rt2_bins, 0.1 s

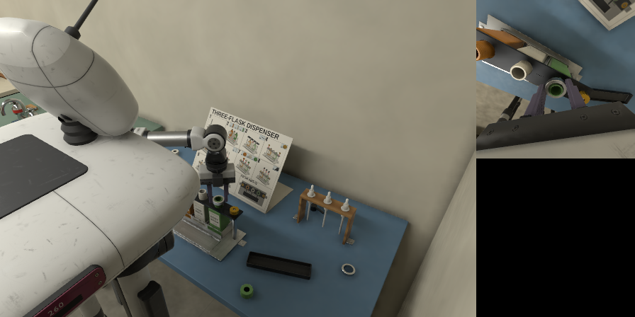R 562 53 154, -4 -2 -100, 66 -75 -1, 39. Base. Camera -49 -482 852, 67 49 -56, 59 -81 -1

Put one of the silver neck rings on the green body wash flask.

0 128 128 126 128 128 128 254 128 128 128
